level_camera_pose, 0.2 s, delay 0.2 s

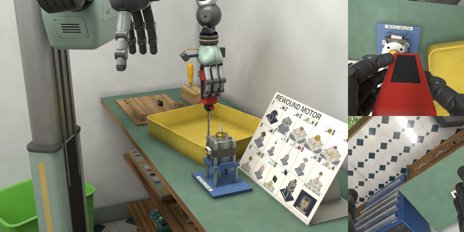R -85 179 902, 0 100 0, 20 0 98, 126, tips 0 -75 145, 23 74 147, 0 74 147, -23 74 147. L 99 405 1429, 0 100 0, -35 0 93, 35, tips 0 26 144, 23 -24 146, 0 -27 146, -23 -23 146. Base. Camera 1528, -1 32 95, 100 3 0
R479545475500600500520500598126t500500500i500500500m500500500r500500500 L525601607500600500465500593035t500500500i500500500m500500500r500500500 B500500500

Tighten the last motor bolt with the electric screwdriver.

L525602607499600500465500594021t500463482i500523491m500525492r500521493
